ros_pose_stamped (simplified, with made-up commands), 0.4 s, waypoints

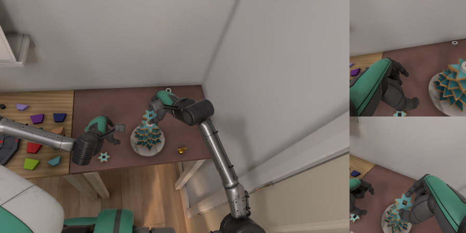R 469 -282 1038, -6 40 -91, 99 15 0, 19, tips 16 21 125, 15 68 126, 7 44 66, -10 42 58, -21 41 53. L 445 -155 931, 15 -39 -91, -92 -39 2, 38, tips 16 -9 124, 15 -81 125, 7 -44 74, -10 -40 66, -21 -39 59. Base. Camera 103 -249 1667, 49 -15 -86, -3 -99 15
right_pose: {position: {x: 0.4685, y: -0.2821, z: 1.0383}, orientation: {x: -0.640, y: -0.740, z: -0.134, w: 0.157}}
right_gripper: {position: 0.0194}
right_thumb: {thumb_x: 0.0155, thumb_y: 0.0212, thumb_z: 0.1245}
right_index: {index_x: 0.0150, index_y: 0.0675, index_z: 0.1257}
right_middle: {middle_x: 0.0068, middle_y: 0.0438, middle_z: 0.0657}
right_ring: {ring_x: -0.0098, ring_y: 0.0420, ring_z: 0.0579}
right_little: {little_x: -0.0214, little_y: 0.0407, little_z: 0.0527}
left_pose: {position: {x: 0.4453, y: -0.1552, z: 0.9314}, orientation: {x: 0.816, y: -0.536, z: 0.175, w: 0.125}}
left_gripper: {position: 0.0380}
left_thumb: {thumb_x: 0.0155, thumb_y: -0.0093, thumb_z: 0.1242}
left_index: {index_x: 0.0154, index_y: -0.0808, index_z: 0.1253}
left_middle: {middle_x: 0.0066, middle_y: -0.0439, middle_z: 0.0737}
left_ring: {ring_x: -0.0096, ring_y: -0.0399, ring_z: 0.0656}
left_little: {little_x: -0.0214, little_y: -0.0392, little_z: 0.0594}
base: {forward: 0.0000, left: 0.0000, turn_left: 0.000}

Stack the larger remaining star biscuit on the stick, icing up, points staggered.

right_pose: {position: {x: 0.4685, y: -0.2821, z: 1.0063}, orientation: {x: -0.637, y: -0.742, z: -0.136, w: 0.158}}
right_gripper: {position: 0.0042}
right_thumb: {thumb_x: 0.0157, thumb_y: 0.0282, thumb_z: 0.1231}
right_index: {index_x: 0.0159, index_y: 0.0606, index_z: 0.1235}
right_middle: {middle_x: 0.0068, middle_y: 0.0438, middle_z: 0.0659}
right_ring: {ring_x: -0.0099, ring_y: 0.0420, ring_z: 0.0579}
right_little: {little_x: -0.0210, little_y: 0.0407, little_z: 0.0528}
left_pose: {position: {x: 0.4160, y: -0.1342, z: 0.8914}, orientation: {x: 0.924, y: -0.323, z: 0.193, w: 0.075}}
left_gripper: {position: 0.0343}
left_thumb: {thumb_x: 0.0152, thumb_y: -0.0112, thumb_z: 0.1244}
left_index: {index_x: 0.0154, index_y: -0.0814, index_z: 0.1253}
left_middle: {middle_x: 0.0066, middle_y: -0.0440, middle_z: 0.0734}
left_ring: {ring_x: -0.0097, ring_y: -0.0404, ring_z: 0.0652}
left_little: {little_x: -0.0208, little_y: -0.0387, little_z: 0.0597}
base: {forward: 0.0005, left: 0.0000, turn_left: 0.000}
